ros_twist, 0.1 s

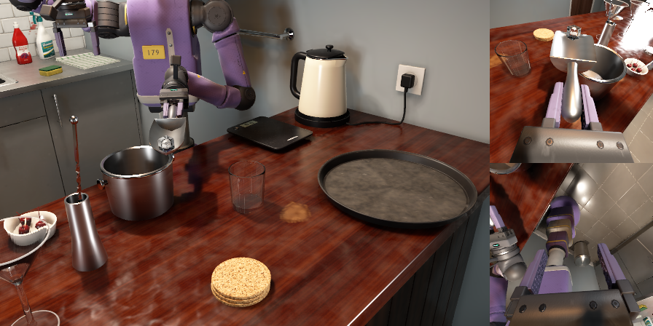R 341 -143 1262, 0 0 -100, 0 -100 0, 68. L 375 64 1109, 96 6 -26, 7 -100 0, 21. Camera 1366 245 1466, -90 -1 -44, 0 100 -2

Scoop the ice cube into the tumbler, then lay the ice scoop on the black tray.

right_twist: {linear: {x: 0.000, y: 0.000, z: 0.000}, angular: {x: 0.00, y: 0.00, z: 0.00}}
right_gripper: {position: 0.068}
left_twist: {linear: {x: -0.037, y: 0.105, z: -0.013}, angular: {x: 0.01, y: -0.02, z: 0.38}}
left_gripper: {position: 0.000}
